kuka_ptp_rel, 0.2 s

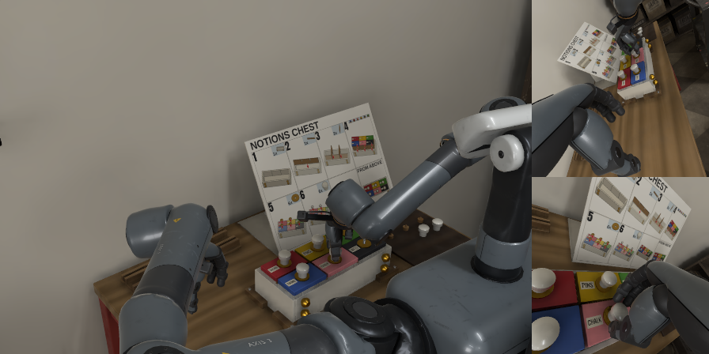R joints 96 58 -99 131 62 -91 134, 504 -94 118, 0 0 -100, 79 -61 0, 29, tips 14 24 122, 25 67 124, 6 72 124, -13 41 59. L joints 90 116 -83 136 125 -50 -28, 439 260 209, 1 0 -100, -52 85 0, 66, tips 17 -6 124, 27 -88 125, 6 -88 125, -13 -40 67. Torso joints 590. Base. Camera -334 623 936, 73 -47 -50, -54 -84 0

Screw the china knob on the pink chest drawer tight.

R: PTP_REL {A1 0.22, A2 0.31, A3 0.23, A4 0.24, A5 0.27, A6 -0.10, A7 -0.35}
R: GRIP(35.6)
R: SET_thumb({thumb_x 1.0, thumb_y -1.8, thumb_z 0.9})
R: SET_index({index_x 0.4, index_y 3.0, index_z 1.0})
R: SET_middle({middle_x 0.0, middle_y 1.0, middle_z 0.1})
R: SET_ring({ring_x 0.1, ring_y -0.8, ring_z 2.6})
L: PTP_REL {A1 -0.01, A2 0.14, A3 -0.03, A4 0.06, A5 0.06, A6 0.00, A7 -0.12}
L: GRIP(65.8)
SET_base({forward 0.0, left 0.0, turn_left -0.04})
